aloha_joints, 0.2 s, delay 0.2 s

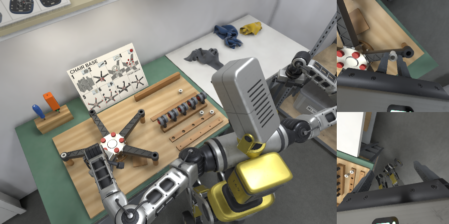R joints 134 89 -109 122 -76 110 -110, 300 -380 257, 0 0 -100, -57 -82 0, 110. L joints 66 126 -73 113 102 -81 -145, 184 551 174, 1 0 -100, -73 68 -1, 24. Torso joints 377. Base. Camera -231 401 1124, 55 -18 -81, -31 -95 -1
[1.149, 2.197, -1.283, 1.971, 1.778, -1.418, -2.527, 0.22, 2.333, 1.561, -1.903, 2.134, -1.322, 1.927, -1.914, 1.00, 0.377, 0.000, 0.000, 0.000]

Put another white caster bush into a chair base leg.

[1.176, 2.273, -1.385, 1.887, 1.775, -1.377, -2.536, 0.17, 2.334, 1.560, -1.902, 2.132, -1.321, 1.928, -1.914, 1.00, 0.376, 0.000, 0.000, 0.000]
